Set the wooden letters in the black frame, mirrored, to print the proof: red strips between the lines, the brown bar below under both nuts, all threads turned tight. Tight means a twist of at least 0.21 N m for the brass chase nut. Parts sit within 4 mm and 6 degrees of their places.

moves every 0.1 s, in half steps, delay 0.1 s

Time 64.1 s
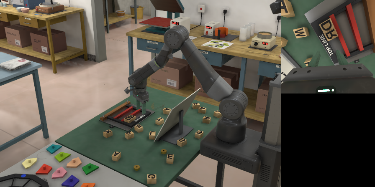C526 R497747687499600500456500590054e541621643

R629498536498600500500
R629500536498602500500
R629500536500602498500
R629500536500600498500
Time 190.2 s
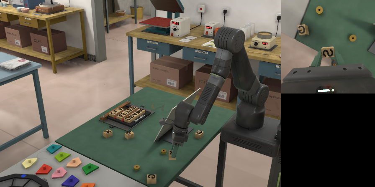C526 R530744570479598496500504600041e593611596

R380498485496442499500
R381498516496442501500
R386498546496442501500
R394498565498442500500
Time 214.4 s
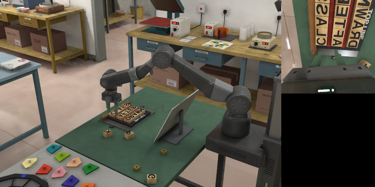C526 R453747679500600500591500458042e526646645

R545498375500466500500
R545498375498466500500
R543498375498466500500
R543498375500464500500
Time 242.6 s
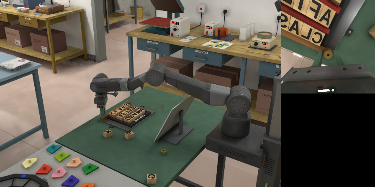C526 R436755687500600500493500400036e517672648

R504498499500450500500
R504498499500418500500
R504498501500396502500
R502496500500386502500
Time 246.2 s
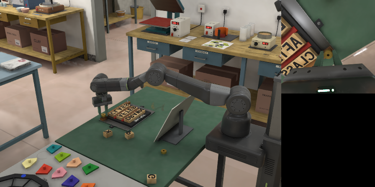C526 R436755687500600500404500472028e517671647

R504498501500618500500
R504498501500620500500
R504498501500620500500
R504498501500620500500
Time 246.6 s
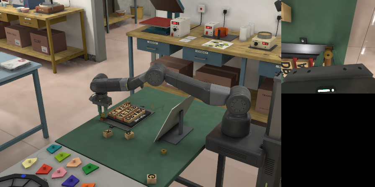C526 R436755687500600500418500557028e517671647

R506498501500620500500
R506498501500620500500
R506498501500620500500
R506498499498620500500
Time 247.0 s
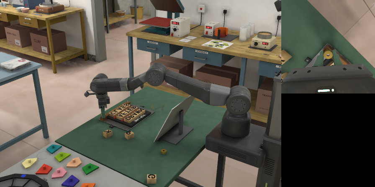C526 R436755687500600500492500600028e517671647

R506498499498618500500
R506498499500618500500
R506498499500620500500
R504498499498620500500
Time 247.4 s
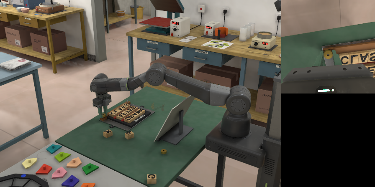C526 R436756687500600500572500569028e517671647

R504498499498620500500
R504498499498620500500
R504498499500618500500
R504498499500618500500
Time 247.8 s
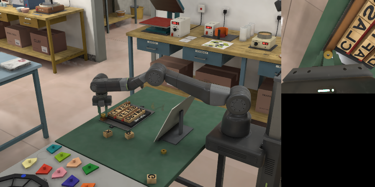C526 R436756687500600500597500476028e517671648

R504498499500618500500
R504498499500620500500
R504498499500620500500
R504498499498610500500
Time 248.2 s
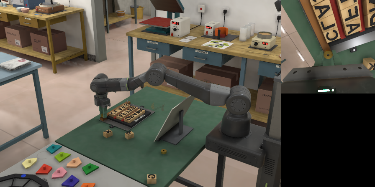C526 R437756687500600500552500414028e517671648

R504498499498594500500
R504498501500566500500
R504498501500532500500
hold
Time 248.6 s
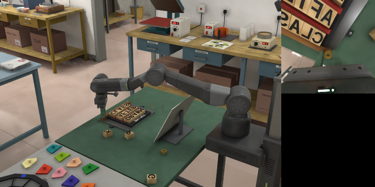C526 R437756687500600500493500400028e517671648

hold
R502498500500498500510
R502498499500498500507
hold
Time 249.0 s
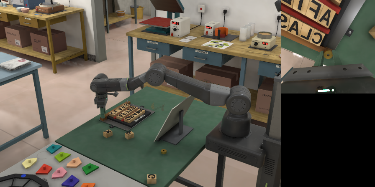C526 R437756687500600500494500400029e517671648

hold
R504498501500496500500
R504498501500470500500
R504498501500440500500
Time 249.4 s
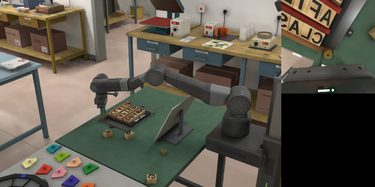C526 R437756687500600500498500400035e517671648

R502496499500414500500
R502496499500396502500
R504498501500388502500
R504498501500388500500
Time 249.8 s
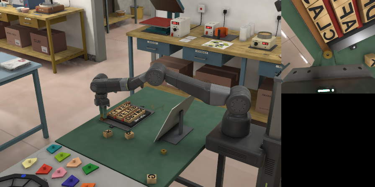C526 R437756687500600500561500421035e517671647

R502498500500388500500
R502498500500388500500
R504498501500388500500
R502498499500386500500
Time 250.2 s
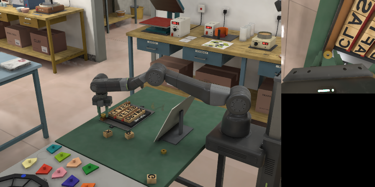C526 R437756687500600500600500492035e517671648

R502498499500386500500
R504498501500388500500
R504498501500388500500
R502496500500388502500
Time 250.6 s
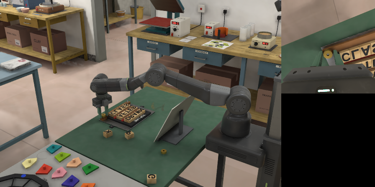C526 R437756687500600500572500570035e517671648

R502498499500388500500
R504498501500388500500
R502498500500386500500
R504496501500390500500
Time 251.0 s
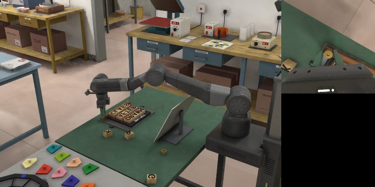C526 R437756687500600500495500600035e517671648

R504498499500404500500
R502498499500424502481
R502498500500456502500
hold
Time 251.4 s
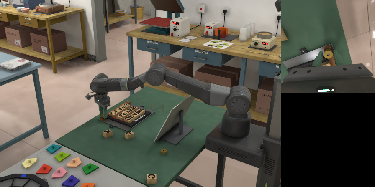C526 R437756687500600499436500577035e517671648

R504498501500498500500
hold
hold
R504498499500506500500
R504498499500528500500
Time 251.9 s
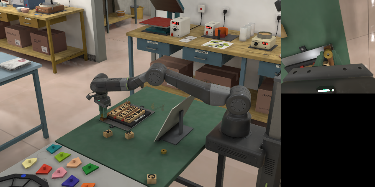C526 R437756687500600500434500575028e517671648

R504498499500554500500
R504498499500580500500
R504498499500596500500
R502498499500602498500
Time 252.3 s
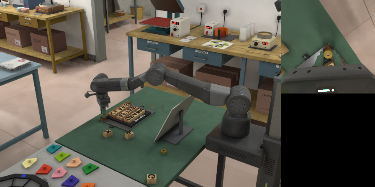C526 R437756687500600500474500597028e517671648

R502498500500604498500
R502498500500604500500
R504498501500602500500
R504498501500602500500
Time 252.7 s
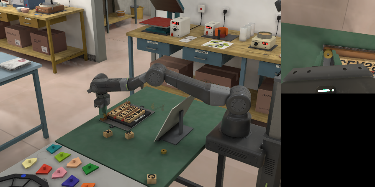C526 R437756687500600500549500587028e517672648

R504498501500602500500
R504498501500602500500
R504498501500602500500
R504498501500598500500
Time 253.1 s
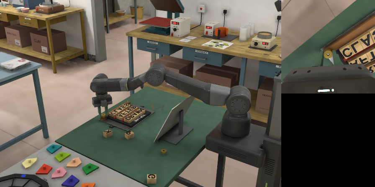C526 R436756687500600500596500529028e517671648

R504498501500590500500
R504498501500574500500
R504498501500560500500
R506498501500548500500
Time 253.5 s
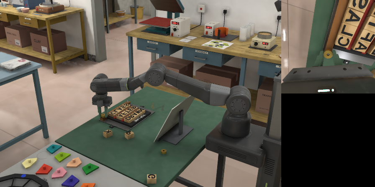C526 R436756687500600500595500469028e517671648

R506498501500538500500
R506498501500532500500
R504500499500528500500
R504500499500526500500
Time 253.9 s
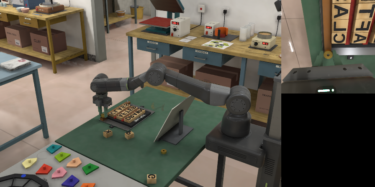C526 R437756687499600500584500445029e517671648

R504500499500524500500
R504498499500522500500
R504498499498520500500
R504498499498520500500
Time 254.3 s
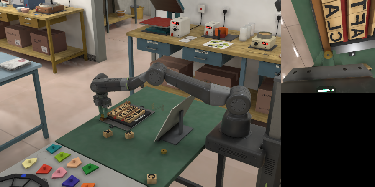C526 R437756687499600500573500432029e517671648

R504498499500518500500
R502498499500516500500
R502498499500514500500
R504498499500508500500
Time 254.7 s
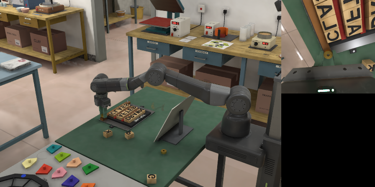C526 R437756687500600500564500423028e517671648

hold
hold
R504498499500508500500
R504498499500516500500
R502498499500518500500
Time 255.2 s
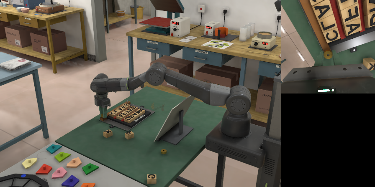C526 R437756687500600500560500420028e517671648

R502498499500516500500
R502498499500516500500
R504498499500520500500
hold
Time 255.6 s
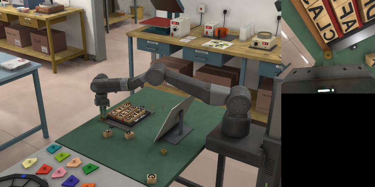C526 R437756687500600500550500413027e517671648

hold
hold
R504498499498504500511
hold
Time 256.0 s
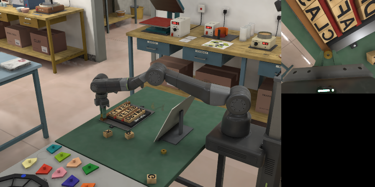C526 R437756687500600500546500411027e517671647

hold
hold
R502498500500502500500
hold
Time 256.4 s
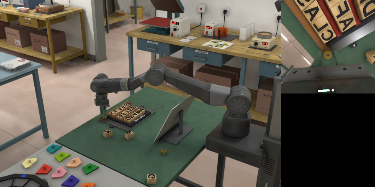C526 R437756687500600499544500410038e517671648

hold
hold
R504484501
R507470498500500500504
R516458485500496500500
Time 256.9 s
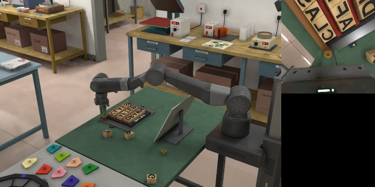C526 R437753687500600500544500410038e517669647

R528456468500494500500
R547468441502488499500
R567488418502484499500
R579498402500480498500
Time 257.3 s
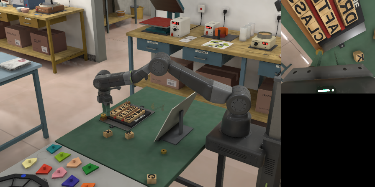C526 R444747678501600501550500413042e521655643

R584498399501480496500
R586498400501480496500
R586498400501478496500
R585498397501478496500
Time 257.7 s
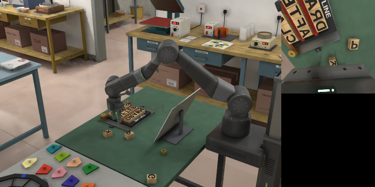C526 R462747656502600502563500422042e530635631

R585498397503480497500
R584498399503480497500
R584498399500480498500
R585498397500480498500
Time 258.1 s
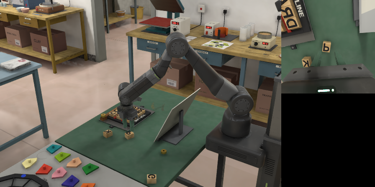C526 R480747633504600505574500433042e539623618

R584498399501480496500
R588498402503478497500
R593498407502478499500
R603498422500480498500
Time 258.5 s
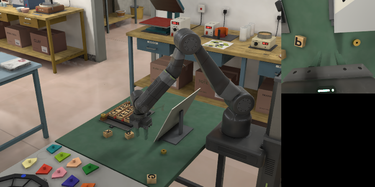C526 R498747611504600507584500446042e549615605

R607500442500482498500
R597502466500484498500
R579506486500488498500
R548514497500492498500
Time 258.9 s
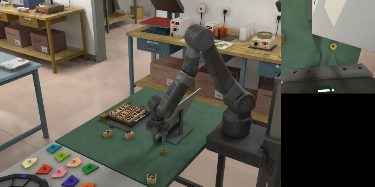C526 R519747600504600509590500457042e560608596

R521520499
R506518499
R501510502
hold
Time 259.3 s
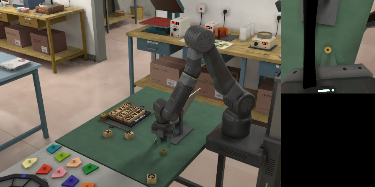C526 R523751600504599509591500460042e560609594

hold
R502500500
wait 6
R500506502
R500514502
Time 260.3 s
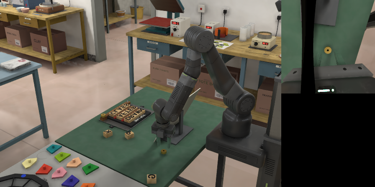C526 R523751600504599509591500460042e560609594

R500524502
R500532500
R502534500
R502530500
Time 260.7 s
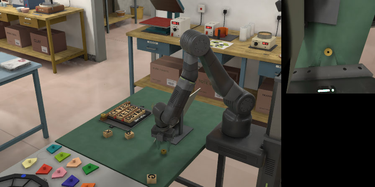C526 R523757600504599509591500459042e555613592

R501520502
R501510502
hold
R502500500
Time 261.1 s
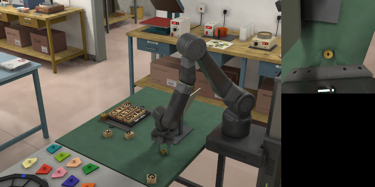C526 R523761600504599509591500459042e552616591

hold
hold
R502498500500500500476
hold
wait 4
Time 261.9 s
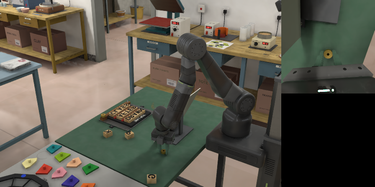C526 R523761600505599509591500459027e551616591

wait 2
R502486500
R500468502
R495444503500496500500
R483432502500488500500
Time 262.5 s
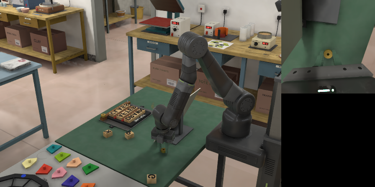C526 R523758600504599509591500460027e554614592

R454448503500468500500
R421474503502446500500
R389494506502426500500
R372498510500414502500
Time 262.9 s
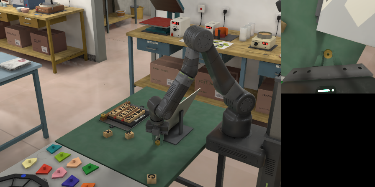C526 R513748601502599510598500482027e558610595

R368498519500410502500
R372498528500408500500
R378498544500408500500
R385498565500408502500
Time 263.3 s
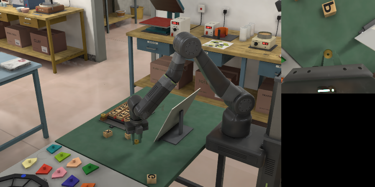C526 R485748604496599509589500546027e546618599

R408498589500408502500
R437498606500408502500
R471498620500408502500
R495498629502408500500
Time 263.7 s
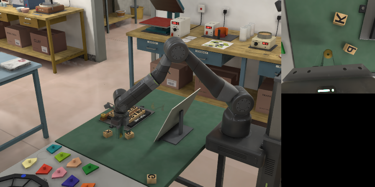C526 R464748622491600503539500592027e537626611

R508498629502408500500
R511498630502408500500
R513498631500406500500
R513498631500406500500
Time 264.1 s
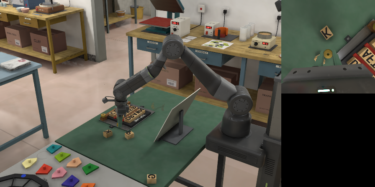C526 R464748651490599497472500596027e535628628

R511496632502408500500
R513498633502408500500
R513498631500408500500
R513498631500408502500
